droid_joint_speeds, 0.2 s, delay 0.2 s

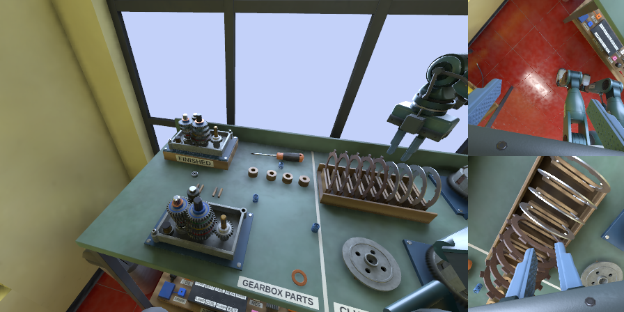R joints 83 91 -73 85 -90 100 -106, 357 -587 175, 1 1 -100, -98 -18 -1, 24. L joints 139 82 -111 120 110 -111 40, 320 368 270, -1 0 -100, 0 -100 0, 110. Torso joints 370. Base. Head -20 38. Camera 110 -30 491, 74 -27 -61, -34 -94 0

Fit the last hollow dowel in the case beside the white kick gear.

[-0.01, -0.22, 0.14, -1.07, -0.30, 0.04, -0.56, 0.78, 0.00, 0.00, 0.00, 0.00, 0.00, 0.00, 0.00, 0.00, 0.000, 0.000, 0.000, 0.00, 0.00, 0.00]
